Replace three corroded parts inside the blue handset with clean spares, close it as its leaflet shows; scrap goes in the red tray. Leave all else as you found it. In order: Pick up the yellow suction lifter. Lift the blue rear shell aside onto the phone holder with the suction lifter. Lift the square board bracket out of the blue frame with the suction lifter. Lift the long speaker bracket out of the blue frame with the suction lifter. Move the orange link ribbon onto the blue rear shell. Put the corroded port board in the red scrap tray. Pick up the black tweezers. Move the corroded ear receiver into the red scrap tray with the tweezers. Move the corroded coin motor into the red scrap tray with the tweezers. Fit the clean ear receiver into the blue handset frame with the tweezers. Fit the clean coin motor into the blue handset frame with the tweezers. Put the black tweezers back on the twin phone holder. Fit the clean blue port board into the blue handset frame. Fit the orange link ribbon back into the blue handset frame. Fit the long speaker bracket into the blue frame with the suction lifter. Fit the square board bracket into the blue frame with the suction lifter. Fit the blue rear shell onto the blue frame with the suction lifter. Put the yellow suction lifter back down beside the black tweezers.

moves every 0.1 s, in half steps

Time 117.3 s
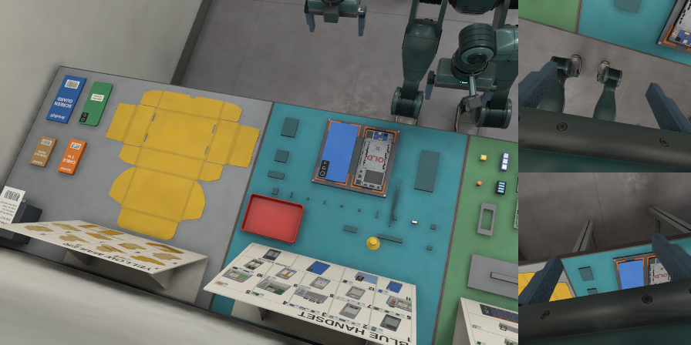C567 R498741429500600500597500474110e465708493 L563758382501600500403500526110e638706377

hold
R500494500 L500494500
R500480500e500482500 L500480500e500480500
R500462500e500464500 L500462500e500464500
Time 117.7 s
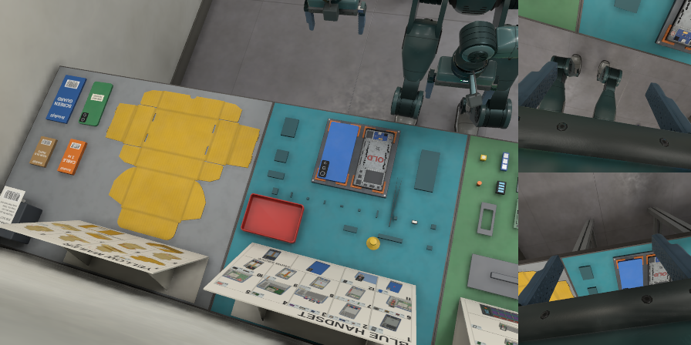C567 R498738429500600500597500474110e465706493 L563755382501600501403500526110e638705377

R500454500e500454500 L500454500e500454500
R500458500e500456500 L500458500e500456500
R500468500e500462500 L500468500e500464500
R500484500 L500484500
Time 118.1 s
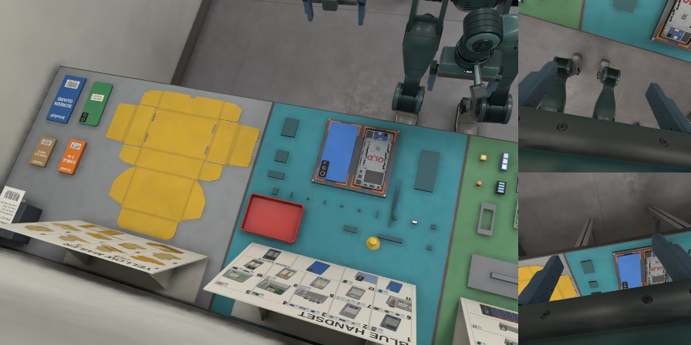C567 R498730429500600501597500474110e465697493 L563747382501600500403500526110e638696377

R500496500
hold
hold
hold
hold
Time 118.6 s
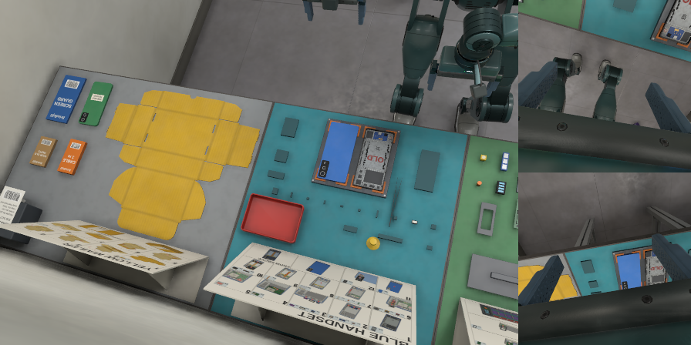C567 R498730429500600500597500474110e465697493 L563747382501600500403500526110e638696377

B501498500
B504494500
B507488500
B510483500
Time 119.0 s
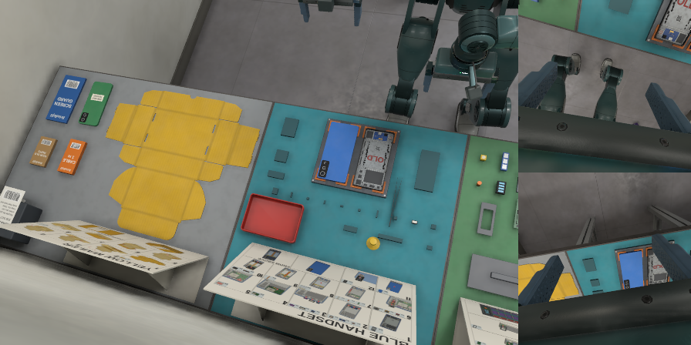C567 R495730428500600500597501474110e463697492 L560747381500600500403500526110e636696376

B513479500
B515476501
B517472501
B519469501
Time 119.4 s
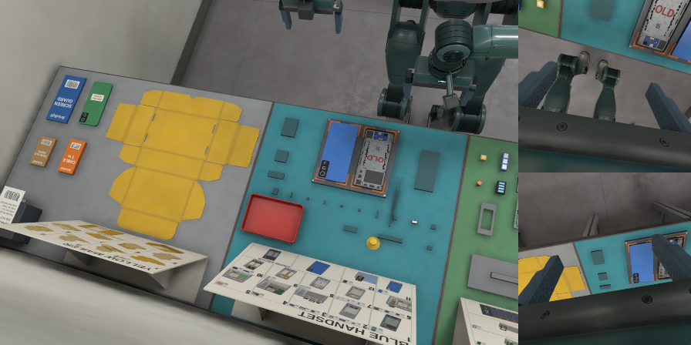C567 R483730424500600500597501474110e452697489 L548747377500600500403500526110e625696373

B521466500
B522464500
B523462500
B524461501
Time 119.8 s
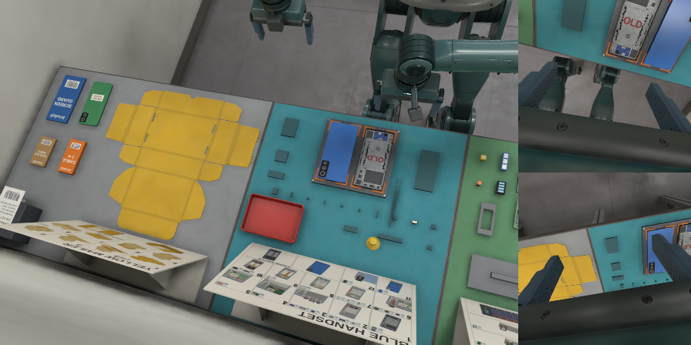C567 R466730419500600500597500474110e435697484 L531747372501600500403500526110e608696368

B524461501
B524461501
B523462500
B522463500
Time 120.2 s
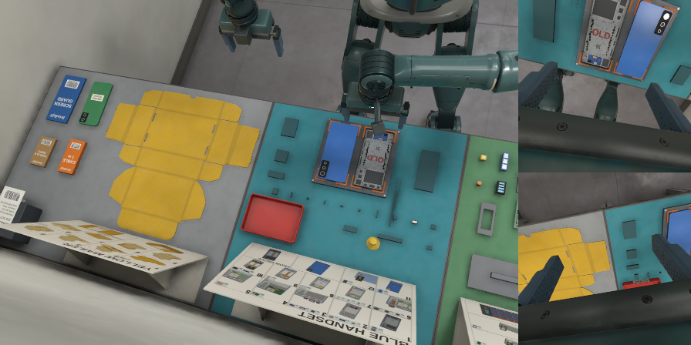C567 R448730414500600500597500475110e417697478 L513747366501600500403500525110e590696362

B521465500
B520468501
B518471501
B516474501
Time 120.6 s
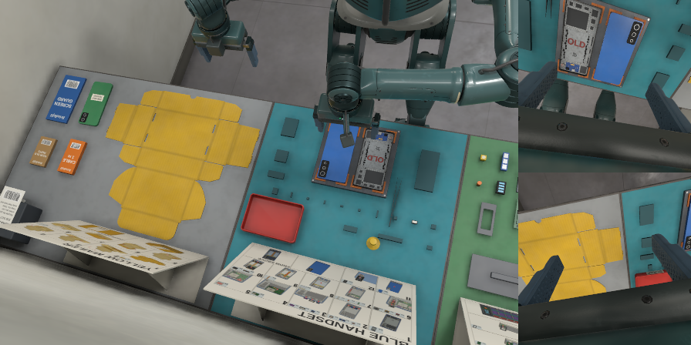C567 R433731409500600500597500475110e401697473 L499747361501600501403500525110e575696358

B513478500
B511482500
B508487500
B505491500
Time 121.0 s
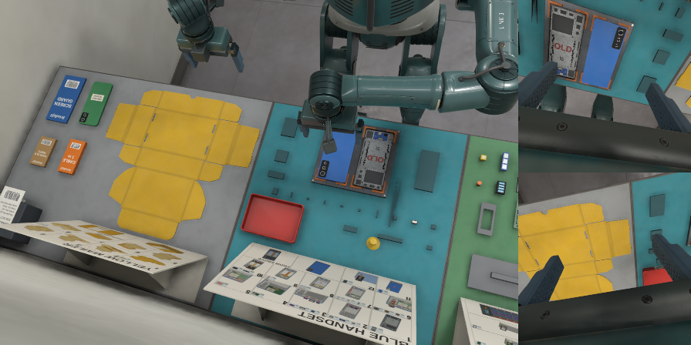C567 R426730407500600500597500475110e393697470 L491747359501600500403501525110e566696355

hold
hold
hold
hold
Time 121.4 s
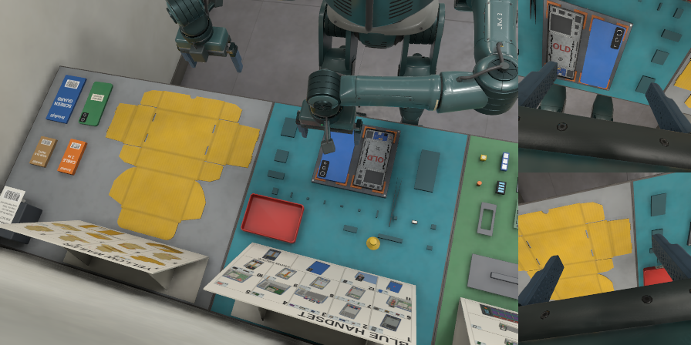C567 R425730406500600500597500475110e392697470 L491747359500600500403500525110e565696355

hold
hold
hold
R502502499500502500500
R503506497499504498500
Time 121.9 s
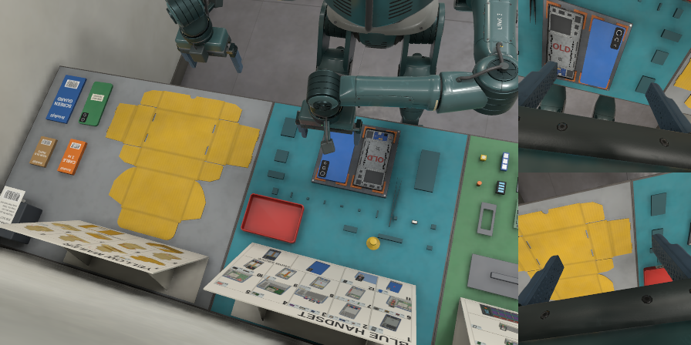C567 R425731406500600500597500474110e391697470 L490747359501600500403500525110e565696355

R506508493499504498500
R509510491499506498500
R511514491498508496500
R513516490499510494500e499506492
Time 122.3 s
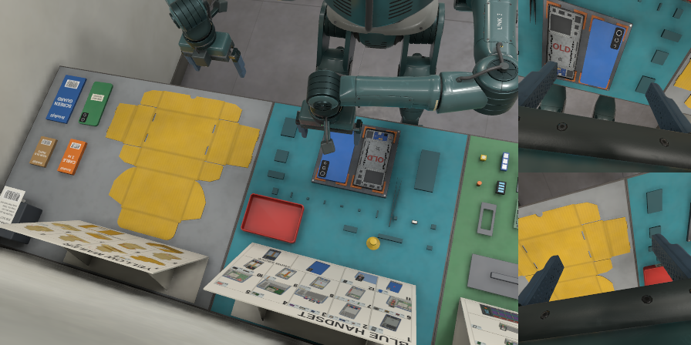C567 R427733404502600499595498469110e391696469 L490747359501600500403500525110e565696355

R514520487499512494500e498506490
R518522486499512494500e498504490
R521524484499514494500e497504488
R524526485499516492500e499504487
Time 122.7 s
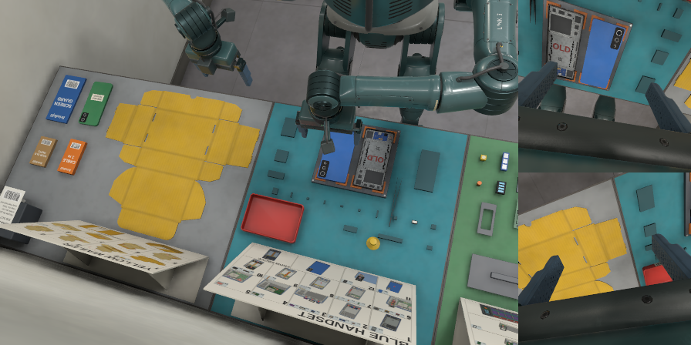C567 R431738401507600499592494460110e391697467 L490747359501600500403500525110e565696355

R528528483498518490500e498506490
R530530484498518490500e499506487
R532534484499518487500e498512486
R534534483501520487500e496512486
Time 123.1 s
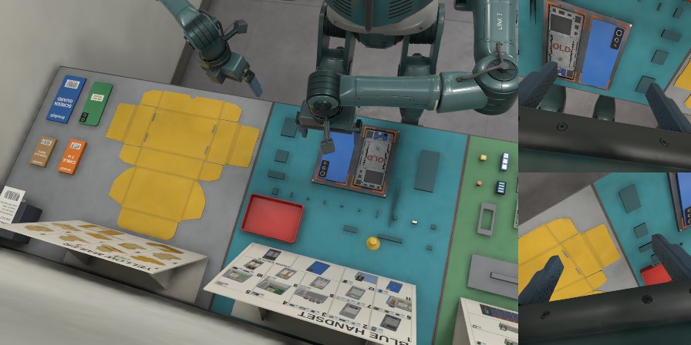C567 R437744398514599497585486449110e391698464 L490746359501600500403500525110e565696355

R537536486502522484500e498512486
R542536486502524484500e496516486
R544536487501524482500e498520486
R545536489503524481500e498522486
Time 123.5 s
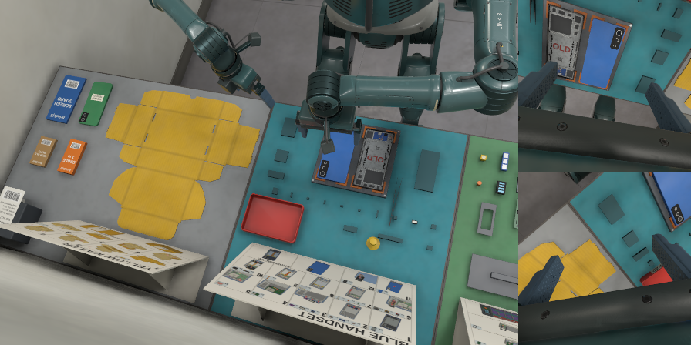C567 R446752395525597495573478435110e390701460 L490747359501600500403500525110e565695355

R548536490504524481500e498518486
R550536493505526478500e499520487
R550534495507528477500e498524490
R549532496507528477500e499528494 Le500500500
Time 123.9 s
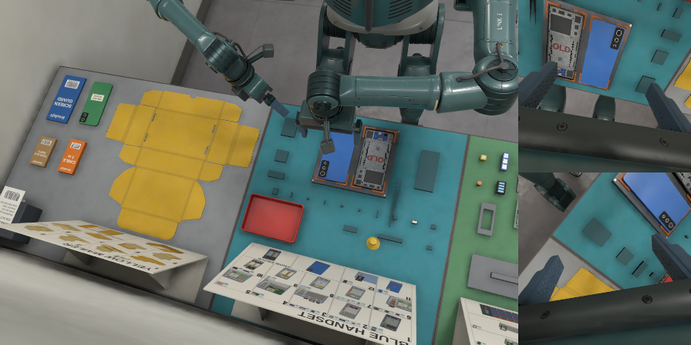C567 R456759393538592493555472421110e390706457 L490747359501600500403500525110e565696355

R551530497509528476500e501528493
R552526499509528476500e501528497
R551524501511528475500e503532497
R549522502511528475500e501528502
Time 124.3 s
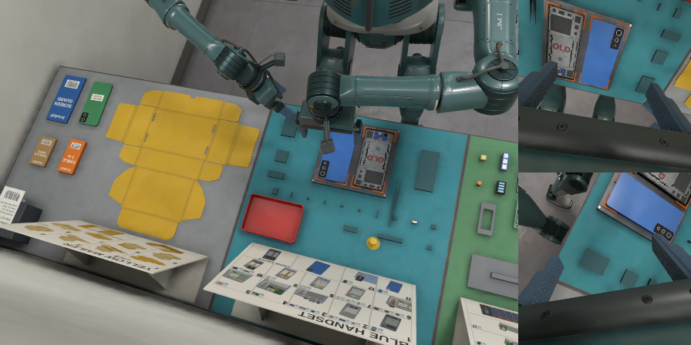C567 R467765393552585491532470410110e390712456 L490746359500600500403500525110e565695355

R545520502513528475500e502528504
R542516501513526475500e501526506
R541514504514526476500e501530508
R539510504514526476500e505528506
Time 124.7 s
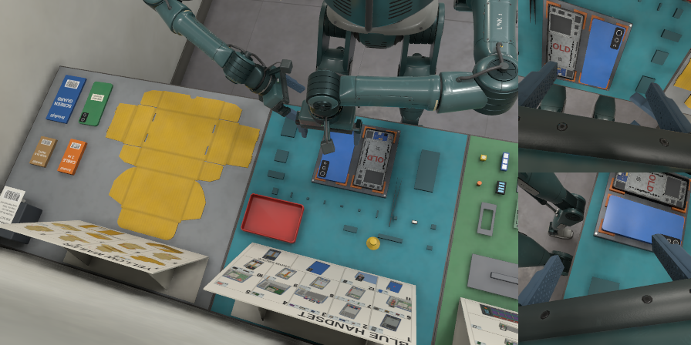C567 R475768393564576487509475404110e391718457 L490747359501600500403500525110e565696355

R535508504514524478500e504528509
R529508502513524479500e505524511
R528508503513522479500e505522511
R523504503513520481500e503518512
